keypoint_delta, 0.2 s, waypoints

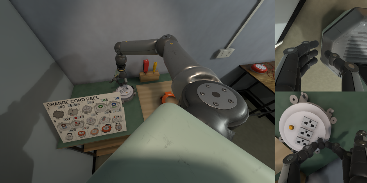R -142 624 577, -13 99 -4, -94 -11 33, 13, tips 0 -16 144, 23 84 143, 0 15 146, -23 78 145. L -246 1101 -232, 0 100 1, 69 -1 72, 13, tips 0 17 145, 23 -15 147, 0 -15 147, -23 -15 147. Base. Head -46 52. Camera 1536, 0 79 62, 100 0 0

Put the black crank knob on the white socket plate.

R505499506481497497506500489t500507497i500504497m500487495r500500500 L500500500503500503497500497t500500500i500499500m500499500r500499500 B500500500
